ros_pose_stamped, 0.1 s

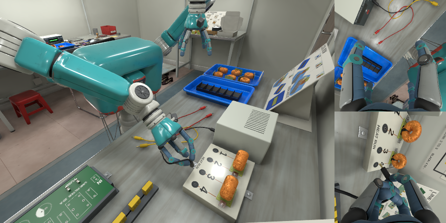R 640 -205 112, 78 12 -62, 62 -36 70, 0, tips 0 15 99, 7 0 122, 0 -15 77, -8 0 122. L 402 118 294, 0 0 -100, 0 -100 0, 126, tips 0 73 123, 73 0 123, 0 -73 123, -73 0 123. Base. Camera 798 -442 469, -58 58 -58, 72 69 -2
right_pose: {position: {x: 0.6398, y: -0.2054, z: 0.1124}, orientation: {x: 0.727, y: 0.530, z: 0.387, w: 0.201}}
right_gripper: {position: 0.0000}
right_thumb: {thumb_x: 0.0000, thumb_y: 0.0148, thumb_z: 0.0994}
right_index: {index_x: 0.0071, index_y: 0.0000, index_z: 0.1219}
right_middle: {middle_x: 0.0000, middle_y: -0.0151, middle_z: 0.0769}
right_ring: {ring_x: -0.0085, ring_y: 0.0000, ring_z: 0.1222}
left_pose: {position: {x: 0.4021, y: 0.1177, z: 0.2940}, orientation: {x: 1.000, y: 0.000, z: -0.001, w: 0.000}}
left_gripper: {position: 0.1261}
left_thumb: {thumb_x: 0.0000, thumb_y: 0.0727, thumb_z: 0.1231}
left_index: {index_x: 0.0728, index_y: 0.0000, index_z: 0.1231}
left_middle: {middle_x: 0.0000, middle_y: -0.0728, middle_z: 0.1231}
left_ring: {ring_x: -0.0728, ring_y: 0.0000, ring_z: 0.1231}
base: {forward: 0.0000, left: 0.0000, turn_left: 0.000}

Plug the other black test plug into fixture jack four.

right_pose: {position: {x: 0.6572, y: -0.2114, z: 0.1099}, orientation: {x: 0.634, y: 0.635, z: 0.355, w: 0.262}}
right_thumb: {thumb_x: 0.0000, thumb_y: 0.0232, thumb_z: 0.0851}
right_index: {index_x: -0.0068, index_y: -0.0010, index_z: 0.1129}
right_middle: {middle_x: 0.0000, middle_y: -0.0172, middle_z: 0.0794}
right_ring: {ring_x: 0.0045, ring_y: 0.0020, ring_z: 0.1149}
left_pose: {position: {x: 0.4023, y: 0.1177, z: 0.2940}, orientation: {x: 1.000, y: 0.000, z: 0.000, w: 0.000}}
